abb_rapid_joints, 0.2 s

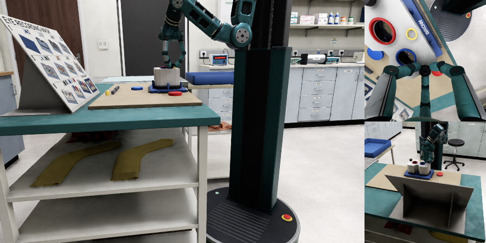R joints 45 0 127 -36 -104 -132, 245 -251 988, 0 1 -100, 33 94 1, 23, tips 0 -20 151, 17 10 151, -17 10 152. Torso joints 797. Base. Camera 1046 402 1014, -77 -58 -26, -60 80 -1
MoveAbsJ [44.7,-0.1,127.2,-36.5,-104.4,-131.9], vmax, fine, tool0;
g_MoveTo 22.7;
Set_thumb [0.0,-20.2,151.2];
Set_index [16.9,9.7,151.5];
Set_middle [-16.7,9.6,152.1];
Set_torso [796.5];
Set_base [0.0,0.0,0.0];

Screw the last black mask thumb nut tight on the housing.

MoveAbsJ [49.9,-4.4,131.8,-19.2,-91.7,-156.0], vmax, fine, tool0;
g_MoveTo 22.9;
Set_thumb [0.0,-20.9,151.6];
Set_index [17.4,9.5,151.5];
Set_middle [-16.0,9.5,151.9];
Set_base [0.1,0.0,0.0];
